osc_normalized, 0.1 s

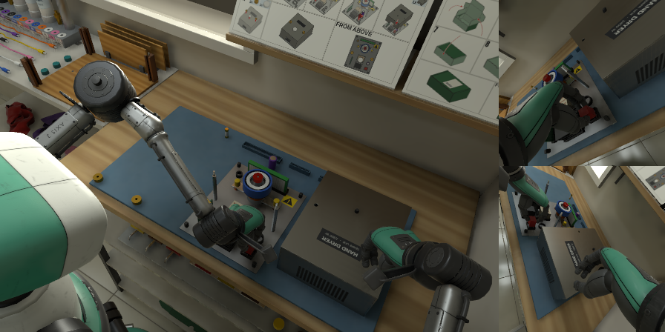R 577 -271 169, 0 0 -100, 49 87 0, 11, tips 15 34 125, 24 60 126, 6 60 125, -10 40 66, -21 39 59. L 469 -35 58, 0 2 -100, -94 -33 0, 15, tips 15 -32 124, 23 -62 125, 6 -62 125, -10 -43 56, -22 -42 51. Base. Camera 174 -356 811, 44 50 -75, 78 -63 4

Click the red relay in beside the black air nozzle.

[0.000, 0.000, 0.000, 0.000, 0.000, 0.000, 0.77, 0.000, 0.000, 0.000, 0.000, 0.000, 0.000, 0.000, 0.000, 0.000, 0.000, 0.000, 0.000, 0.000, 0.000, 0.000, -0.001, -0.003, -0.010, 0.000, 0.000, 0.000, 0.99, 0.000, 0.000, 0.000, 0.000, 0.000, 0.000, 0.000, 0.000, 0.000, 0.000, 0.000, 0.000, 0.000, 0.000, 0.000, 0.000, 0.000, 0.000]
